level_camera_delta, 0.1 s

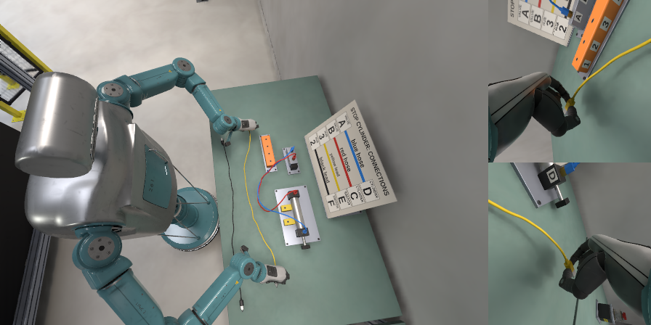R 87 962 -113, 10 88 -46, 99 -7 9, 2, tips 18 34 106, 18 58 107, 7 43 65. L -16 963 586, 0 89 47, -99 6 -12, 2, tips 18 -34 106, 19 -58 107, 6 -43 64. Base. Camera 1006, -4 93 38, 100 4 0

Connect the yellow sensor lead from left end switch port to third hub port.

R506486517515508493498t500507497i501493497m500501498 L508486496485493492498t500494497i501507496m500499499 B500500500
